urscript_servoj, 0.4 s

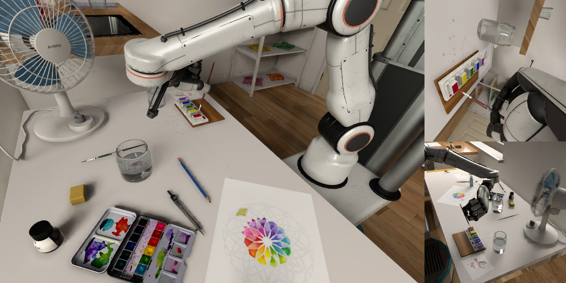R joints 21 21 91 -104 132 -2, 366 -327 133, -89 2 -45, 2 -100 -8, 0, tips 24 56 155, 27 77 156, 9 64 89, -15 61 80, -31 57 74. Torso joints 241. Base. Camera 686 247 436, -41 -66 -63, -87 48 7
servoj([0.3671, 0.3735, 1.5937, -1.8093, 2.3027, -0.0278])
rq_move(255)
set_thumb([0.024, 0.056, 0.155])
set_index([0.027, 0.077, 0.156])
set_middle([0.009, 0.064, 0.089])
set_ring([-0.015, 0.061, 0.080])
set_little([-0.031, 0.057, 0.074])
set_torso([0.241])
set_base([0.000, 0.000, 0.0000])

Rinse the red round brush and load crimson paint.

servoj([0.3666, 0.3654, 1.5856, -1.8238, 2.3189, -0.0529])
set_thumb([0.026, 0.061, 0.152])
set_index([0.028, 0.072, 0.153])
set_ring([-0.014, 0.061, 0.080])
set_little([-0.031, 0.056, 0.075])
set_base([0.000, 0.000, 0.0003])
